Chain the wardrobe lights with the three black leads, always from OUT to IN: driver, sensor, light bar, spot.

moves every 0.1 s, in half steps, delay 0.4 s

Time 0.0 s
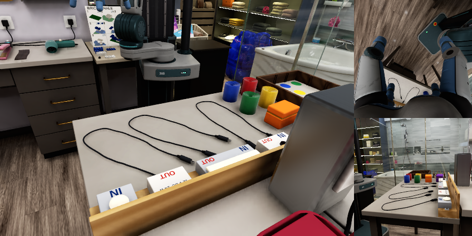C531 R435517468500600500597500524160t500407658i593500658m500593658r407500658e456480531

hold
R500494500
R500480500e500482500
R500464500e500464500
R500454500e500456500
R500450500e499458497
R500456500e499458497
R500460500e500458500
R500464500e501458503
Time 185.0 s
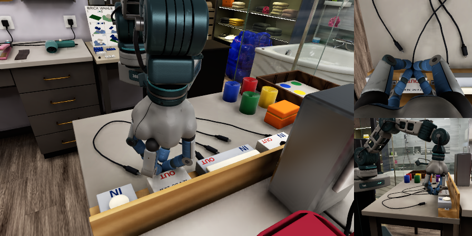C531 R498574329494599512595510470008t500487652i508500648m500514654r486500654e485485386

R504502493t500495503i506500504m500492496r509500496
R502502497t500490505i514500507m500501500r499500500
R500500500t500489505i516500508m500504502r496500502
Rt500499500i504500501m500495497r505500497
Rt500516491i480500487m500477485r523500485
Rt500528481i463500470m500464470r537500470
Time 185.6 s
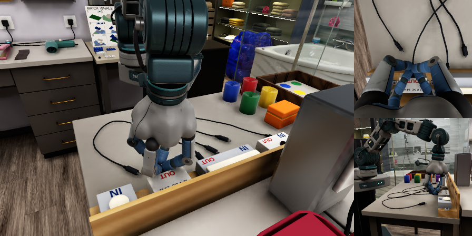C531 R498574329494599511595509470010t500485653i508500648m500514654r486500654e484484386

Rt500523485i468500476m500463470r537500470
Rt500513492i481500486m500467474r533500474
Rt500507496i490500493m500473481r527500481
R501502498t500502499i497500498m500481488r520500488
Rt500497502i504500502m500489494r512500494
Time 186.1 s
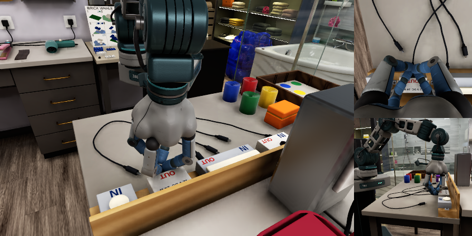C531 R498574329494599511595509470006t500489650i504500645m500514654r485500654e484483387

Rt500492505i511500507m500497499r503500499
Rt500488506i517500509m500504502r496500502
Rt500492504i514500507
Rt500509496i490500494m500486492r515500492
Rt500524485i468500477m500470478r530500478
Rt500528481i462500469m500463469r537500469
Rt500516488i476500480m500465471r536500471
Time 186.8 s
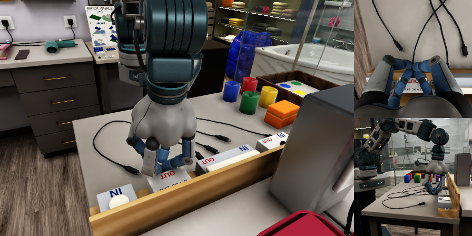C531 R498574329494599511595509470015t500481655i514500652m500515654r485500654e484483387

Rt500510494i486500490m500471479r529500478
Rt500504498i493500496m500478485r522500485
Rt500499501i501500500m500485491r515500491
Rt500493504i508500505m500494497r506500497
Rt500488506i516500508m500503501r497500501
Ri515500507m500504501r496500501
Rt500506497i494500497m500487493r513500493
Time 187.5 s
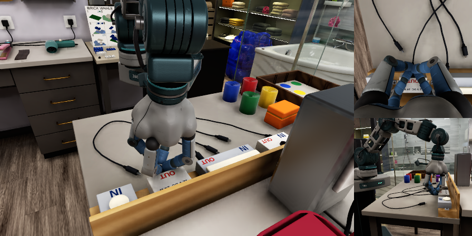C531 R498574329494599511595509470007t500488651i505500647m500514654r486500654e484483387

Rt500522487i472500481m500472481r528500480
Rt500528481i462500470m500464470r537500470
Rt500518487i474500478
Rt500510494i485500489m500470478r530500478
Rt500505497i492500495m500477485r523500484
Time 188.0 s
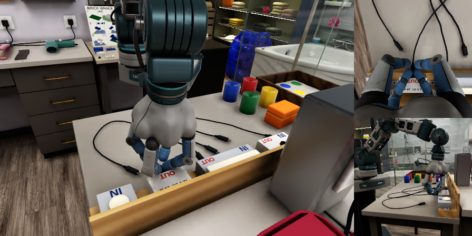C531 R498574329494599511595509470013t500483654i514500652m500515654r485500654e484483387

Rt500499501i499500500m500484491r516500491
Rt500494503i507500504m500493496r508500496
Rt500489505i515500507m500502500r499500500
Rt500489505i516500507m500504502r496500502
Rt500500501i502500501m500495497r506500497
Rt500517491i479500487m500478486r522500486
Rt500529481i462500471m500464471r536500471
Ri468500475m500463470r537500470
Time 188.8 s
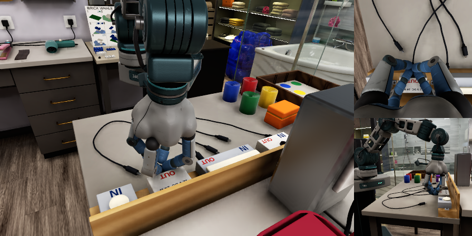C531 R498574329494599511595509470011t500484653i508500649m500515654r485500654e484483387

Rt500514491i481500485m500467474r534500474
Rt500508496i489500493m500473482r527500481
Rt500502499i496500498m500480488r520500488
Rt500497502i503500502m500488494r512500493
Rt500492504i511500506m500497499r503500498
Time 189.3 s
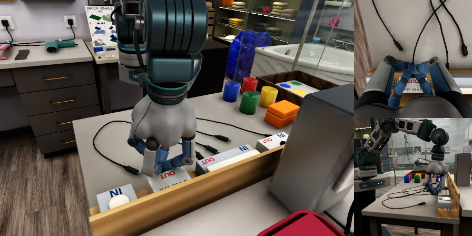C531 R498574329494599511595509470007t500488651i504500646m500515654r485500654e484483387

Rt500489506i517500508m500504502r496500502
Rt500491504
Rt500507496i492500495m500487493r513500493
Rt500522486i470500480m500472480r528500480
Rt500528481i462500471m500464470r536500470
Rt500518488i474500479m500464470r537500470
Rt500511494i485500489m500470478r531500477
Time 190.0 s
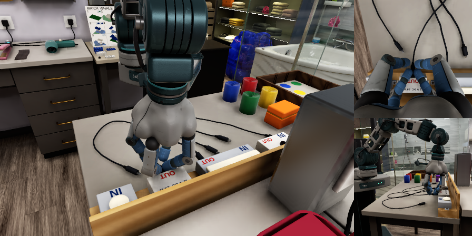C531 R498574329494599511595509470019t500477657i519500654m500515654r485500654e484483387

Rt500505497i493500495m500476484r524500484
Rt500500501i500500499m500484490r516500490
Rt500495503i507500504m500492496r508500496
Rt500489505i515500507m500501500r499500500
Rt500489505i516500508m500504502r496500502
Rt500499500i503500501m500495497r505500497
Rt500516491i479500487m500478486r522500485
Rt500529482i463500471m500464471r536500471
